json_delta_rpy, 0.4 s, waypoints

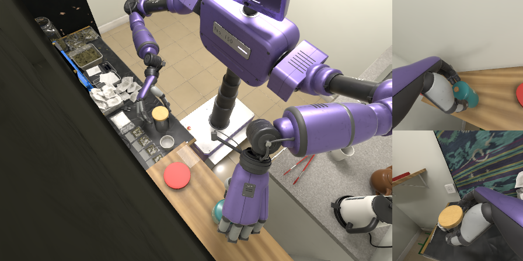R 580 -85 141, 2 82 -58, 100 -3 0, 110, tips 27 17 218, 37 152 220, 7 153 219, -22 155 213, -48 158 191. L 733 569 475, 7 5 -100, -79 -60 -9, 81, tips 26 -28 218, 37 -136 219, 7 -136 219, -22 -129 213, -48 -133 191. Camera 911 526 1290, -34 -30 -89, -75 66 6

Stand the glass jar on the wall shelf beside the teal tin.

{"right": {"position": {"x": 0.4, "y": 10.2, "z": -15.3}, "rotation": {"roll": -0.1, "pitch": -0.5, "yaw": 0.1}, "grip": 0.69, "thumb": {"thumb_x": -0.5, "thumb_y": -5.5, "thumb_z": -0.2}, "index": {"index_x": 0.1, "index_y": 0.8, "index_z": -0.2}, "middle": {"middle_x": 0.0, "middle_y": 0.8, "middle_z": 0.0}, "ring": {"ring_x": 0.0, "ring_y": -0.2, "ring_z": 0.0}, "little": {"little_x": -0.3, "little_y": 0.5, "little_z": 0.3}}, "left": {"position": {"x": 1.9, "y": 1.0, "z": -11.7}, "rotation": {"roll": -3.1, "pitch": 4.1, "yaw": -0.2}, "grip": 0.40, "thumb": {"thumb_x": 1.3, "thumb_y": -27.2, "thumb_z": -4.2}, "index": {"index_x": -0.8, "index_y": 16.8, "index_z": -2.2}, "middle": {"middle_x": -0.2, "middle_y": 9.7, "middle_z": -1.8}, "ring": {"ring_x": 0.0, "ring_y": -0.4, "ring_z": 0.0}, "little": {"little_x": 0.1, "little_y": -0.3, "little_z": 0.0}}}
